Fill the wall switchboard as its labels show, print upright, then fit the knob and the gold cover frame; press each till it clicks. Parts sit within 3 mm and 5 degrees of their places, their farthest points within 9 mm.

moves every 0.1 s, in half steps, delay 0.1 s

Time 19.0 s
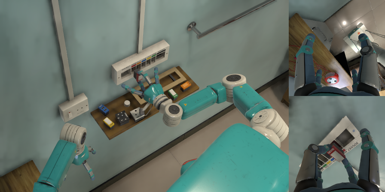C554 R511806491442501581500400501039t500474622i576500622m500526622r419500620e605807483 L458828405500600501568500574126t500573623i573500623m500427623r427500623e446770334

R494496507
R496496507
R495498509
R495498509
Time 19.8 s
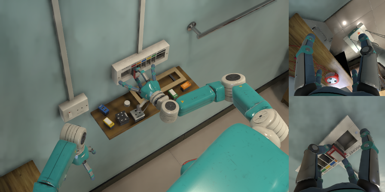C554 R508806495442501581500400501039t500474622i576500622m500526622r419500620e604806483 L458828405500600501568500574126t500573623i573500623m500427623r427500623e446770334

R492496512
R492498514
R491498516502500499500 L500498500
hold
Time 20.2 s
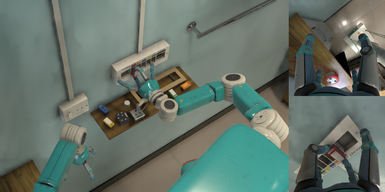C554 R506806497442501581500400501039t500475622i576500622m500526622r419500620e604806483 L458828405500600501568500574126t500573623i573500623m500427623r427500623e446770334

R498496508500500500500
hold
hold
R501496504t500517493m500475489r497500498
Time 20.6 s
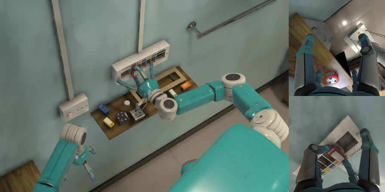C554 R506806497441501581500400501039t500474622i576500622m500526622r419500620e604806483 L458828405500600501568500574126t500573623i573500623m500427623r427500623e446770334

R502496501t500504499m500493499r499500500e501494504
Rt500499500m500501500
R502498499t500498500m500502500
R509498492t500497500m500503500
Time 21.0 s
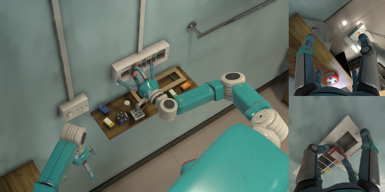C554 R506806496441501581500400501042t500472623i576500622m500528623r419500620e604805483 L458828405500600501568500574126t500573623i573500623m500427623r427500623e446770334

R515498484t500496500i503500499m500505500r498500499
R518500480502500501500t500495500i511500494m500506500r492500494
R516506482i512500493
R510522486i511500493r490500492
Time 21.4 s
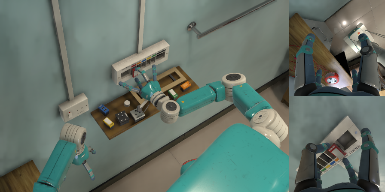C554 R509806493441500581500400500052t500467623i582500619m500533623r415500618e605807483 L458828405500600501568500574126t500573623i573500623m500427623r427500623e446770334

R505536491i510500493r491500493
R502532499i509500493r492500494e502510494
R499518504t500499500r495500496
R496506507
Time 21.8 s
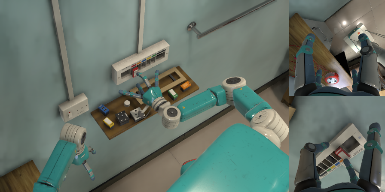C554 R510813493441500581500400500055t500466623i594500611m500535623r409500613e606809481 L458828405500600501568500574126t500573623i573500623m500427623r427500623e446770334

R493500510i502500498r496500497
R492496514r496500497
R489496518i502500498
R487498523m500501502
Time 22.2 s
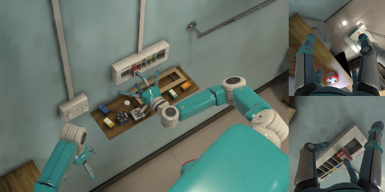C554 R509813494441500581500400500055t500465623i594500610m500533621r405500610e605809481 L458828405499600501568500574126t500573623i573500623m500427623r427500623e446770334

R484500527m500503503
R483502530
R480502532m500506505
Rm500506506
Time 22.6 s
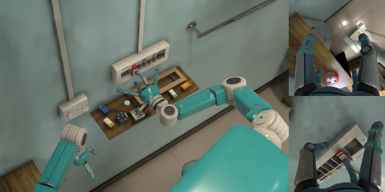C554 R507813496441498581501400499053t500465623i594500610m500532620r404500609e605809481 L458828405499600501568500574126t500573623i573500623m500427623r427500623e446770334

Rm500507506
Rm500508507
Rm500509507
R488502521m500510507
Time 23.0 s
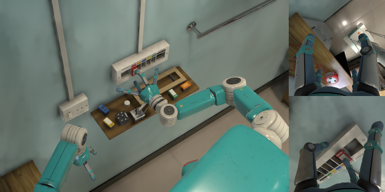C554 R508813496441497581502400498052t500465623i594500610m500531620r404500609e605809481 L459828405499600501568500574126t500573623i573500623m500427623r427500623e446770334

R497500510499500498500m500511507
R506498495m500513506e503494503
R508494488490500491500m500513504
R510490480481500480500m500512502
